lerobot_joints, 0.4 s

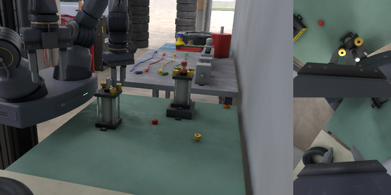R joints -38 -8 -39 120 -27 69 45, 311 -290 275, 0 0 -100, 57 82 0, 60. L joints -13 28 20 126 -38 46 -151, 317 74 161, 0 0 -100, -55 -83 0, 23. Torso joints 538. Base. Camera 814 -864 473, -36 88 -33, 92 38 3
{"right_j1.pos": -38.3, "right_j2.pos": -7.5, "right_j3.pos": -38.7, "right_j4.pos": 119.8, "right_j5.pos": -26.6, "right_j6.pos": 68.5, "right_j7.pos": 45.3, "right_grip.pos": 54, "left_j1.pos": -12.6, "left_j2.pos": 27.5, "left_j3.pos": 20.0, "left_j4.pos": 126.1, "left_j5.pos": -38.0, "left_j6.pos": 45.7, "left_j7.pos": -151.2, "left_grip.pos": 21, "t1.pos": 537.6, "forward.pos": 0.0, "left.pos": 0.0, "turn_left.pos": 0.0}

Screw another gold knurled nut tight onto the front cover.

{"right_j1.pos": -38.3, "right_j2.pos": -7.5, "right_j3.pos": -38.7, "right_j4.pos": 119.8, "right_j5.pos": -26.6, "right_j6.pos": 68.5, "right_j7.pos": 45.2, "right_grip.pos": 54, "left_j1.pos": -12.4, "left_j2.pos": 27.8, "left_j3.pos": 20.1, "left_j4.pos": 125.9, "left_j5.pos": -38.1, "left_j6.pos": 45.8, "left_j7.pos": -151.9, "left_grip.pos": 34, "t1.pos": 537.6, "forward.pos": -0.2, "left.pos": -0.1, "turn_left.pos": 0.0}
